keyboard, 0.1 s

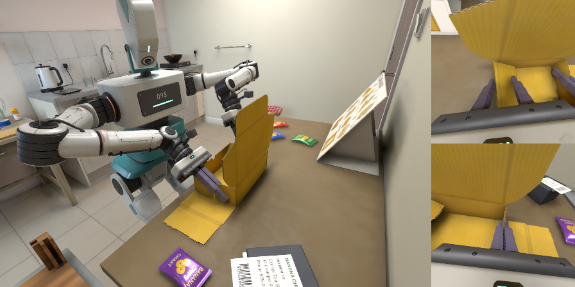R -3 424 481, 68 58 -45, -56 0 -83, 2. L 100 389 672, 30 86 -42, -53 -21 -82, 49. Camera 451, -3 45 89, 100 7 0

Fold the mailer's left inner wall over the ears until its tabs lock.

R> x2 L> d5 f4 s2 i1 l3 x4
